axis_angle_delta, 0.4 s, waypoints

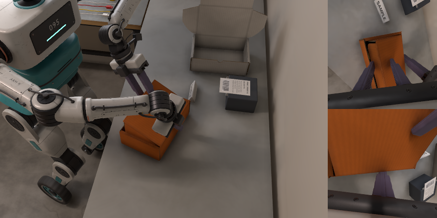R 628 -5 62, 7 42 -91, 4 91 42, 0. L 485 28 113, 50 -2 -86, 86 -3 50, 48. Base. Camera 914 -643 1040, -30 55 -78, 88 48 0

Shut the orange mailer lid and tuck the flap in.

right position: -0.2 0.1 -0.1; rotation: -0.76 -0.13 -0.64 0.4
left position: -1.4 0.1 -1.6; rotation: 0.05 1.00 0.01 11.3; gripper: 5.6
base: 0.0 0.0 0.0
